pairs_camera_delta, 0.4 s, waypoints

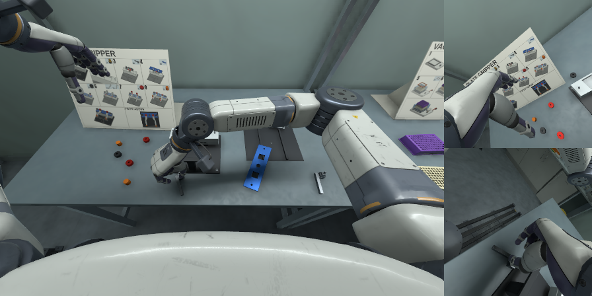R -147 93 457, -1 57 82, -91 33 -24, 13, tips 15 27 124, 16 67 125, 6 44 74, -10 40 66, -21 39 59. L -331 -165 380, 0 58 82, -1 82 -58, 96, tips 15 12 123, 21 -106 124, 4 -106 125, -13 -107 122, -28 -104 102. Camera 492, 0 -58 -82

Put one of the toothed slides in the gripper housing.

R: position x=+1 y=+29 z=+42 rotation rx=+0.0 ry=+0.6 rz=-0.4 grip=-1 thumb thumb_x=+0 thumb_y=+0 thumb_z=+0 index index_x=+0 index_y=+0 index_z=+0 middle middle_x=+0 middle_y=+0 middle_z=-1 ring ring_x=+0 ring_y=+0 ring_z=+0 little little_x=+0 little_y=+0 little_z=+0 | L: position x=+0 y=+0 z=+0
